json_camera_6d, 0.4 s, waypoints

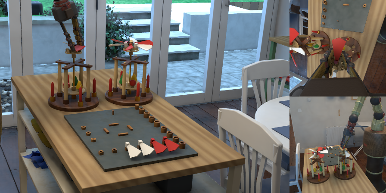R -294 -222 2004, 25 88 41, -77 44 -46, 26. Base. Camera 1561, 5 -94 -33
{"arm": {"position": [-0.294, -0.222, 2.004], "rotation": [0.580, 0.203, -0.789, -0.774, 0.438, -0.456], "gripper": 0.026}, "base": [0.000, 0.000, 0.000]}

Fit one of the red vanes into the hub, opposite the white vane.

{"arm": {"position": [-0.293, -0.222, 2.002], "rotation": [0.580, 0.204, -0.789, -0.774, 0.438, -0.456], "gripper": 0.022}, "base": [0.000, 0.000, 0.000]}
